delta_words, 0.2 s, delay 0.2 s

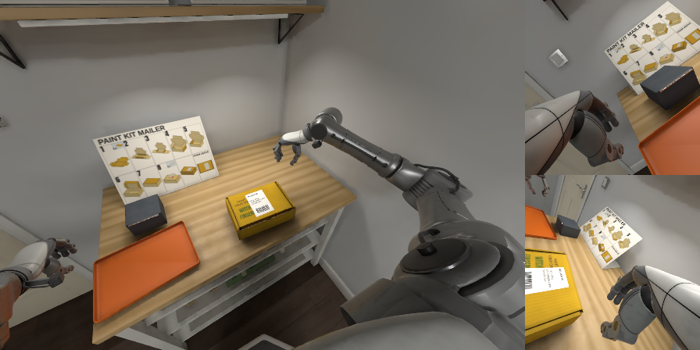R 96 480 613, -8 100 4, -90 -9 43, 40, tips 14 23 134, 25 78 135, 7 79 136, -11 79 132. L -560 549 234, -14 95 26, 47 30 -83, 30, tips 15 -28 134, 25 -74 135, 6 -73 135, -11 -74 131. Base. Camera 1458, 0 68 74, 100 0 0

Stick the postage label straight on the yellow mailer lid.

R right 0 tipaway 0 open 1t500499500i500501500m500501500r500501500 L right 15 down 39 near 65 tipnear 8 tipright 5 close 1t499500500m500501500r500500500 B500500500
